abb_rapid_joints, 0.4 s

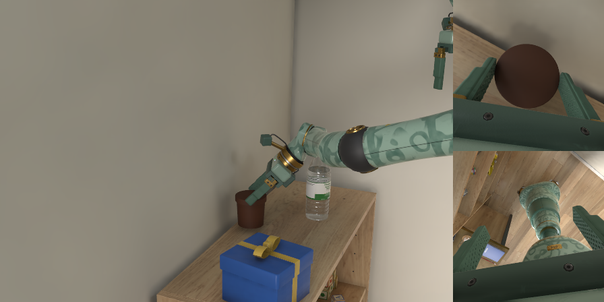R joints 120 1 -94 73 -100 117 -147, 409 47 1445, 0 0 -100, 0 -100 0, 110. L joints 65 34 -69 49 51 -88 -69, 622 483 1144, 31 62 -72, 89 -46 -1, 81. Torso joints 580. Camera -639 1014 1663, 90 -33 -28, -34 -94 0
T_ROB_R: MoveAbsJ [120.0,0.9,-94.3,72.9,-99.9,116.9,-147.0], vmax, fine, tool0;
T_ROB_R: g_MoveTo 110.0;
T_ROB_L: MoveAbsJ [64.5,33.6,-68.5,49.2,51.0,-87.9,-68.5], vmax, fine, tool0;
T_ROB_L: g_MoveTo 81.4;
Set_torso [580.4];

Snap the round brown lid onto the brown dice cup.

T_ROB_L: MoveAbsJ [64.2,33.5,-68.6,48.9,50.6,-87.3,-68.5], vmax, fine, tool0;
T_ROB_L: g_MoveTo 71.5;
